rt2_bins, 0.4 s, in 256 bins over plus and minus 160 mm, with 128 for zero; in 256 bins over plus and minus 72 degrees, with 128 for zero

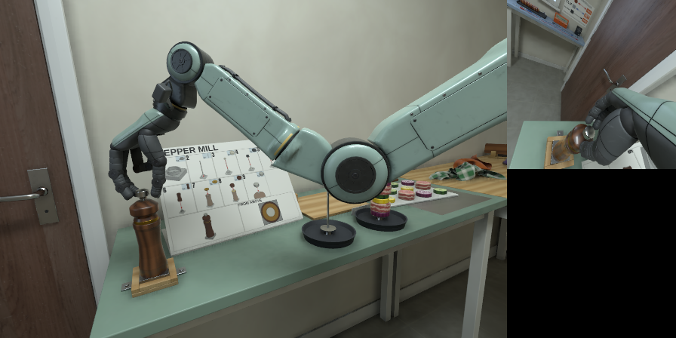R 809 133 203, 0 1 -100, 98 22 0, 35, tips 19 29 149, 31 83 150, 8 83 150, -13 48 80. Base. Camera 404 488 325, 40 -90 -19, -92 -39 -6

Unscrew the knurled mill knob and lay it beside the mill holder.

0 128 128 129 128 128 61 178 128 128 128 128 128 128 128 128 128 128 128 128 128 128 128
